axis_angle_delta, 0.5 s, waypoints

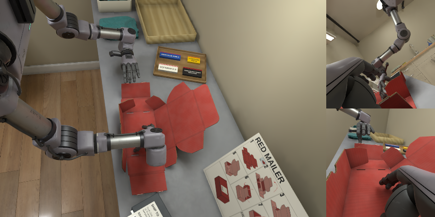R 417 -81 21, -35 31 -88, 50 86 10, 96, tips 15 -13 122, 26 104 125, 5 106 125, -16 106 122, -40 102 103. L 382 216 77, 0 -77 -64, 0 64 -77, 96, tips 15 12 123, 26 -106 124, 5 -106 126, -16 -106 122, -39 -101 104. Base. Camera 301 -603 986, 20 56 -80, 98 -18 12

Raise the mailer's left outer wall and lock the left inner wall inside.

right position: -0.5 0.1 -0.9; rotation: 0.75 0.65 -0.08 0.8; gripper: 8.8; thumb: -0.5 0.5 0.1; index: 0.0 0.0 0.0; middle: 0.0 0.0 0.0; ring: 0.1 -0.7 0.2; little: 0.0 -0.1 0.0
left position: -0.2 -4.0 -1.7; rotation: -0.07 0.23 -0.97 0.5; thumb: 0.0 0.0 0.0; index: -0.1 0.1 0.0; middle: 0.0 0.0 0.0; ring: 0.0 0.0 0.0; little: 0.0 -0.2 0.0
